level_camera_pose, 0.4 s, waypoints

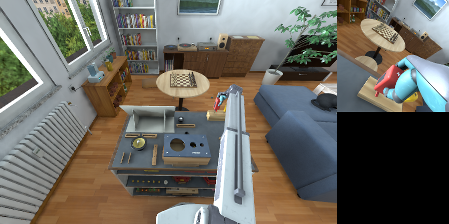R 428 669 824, -8 100 1, 6 0 100, 36, tips 16 19 122, 24 70 123, 5 71 123, -8 29 64, -17 31 56. Base. Camera 879, 0 69 73, 100 0 0
R607667456492600501506500600036t500500500i500500500m500500500r500500500l500500500 B500500500

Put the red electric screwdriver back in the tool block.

R607669456492600501506500600021t501530491i498486497m500484494r500500499l501500501
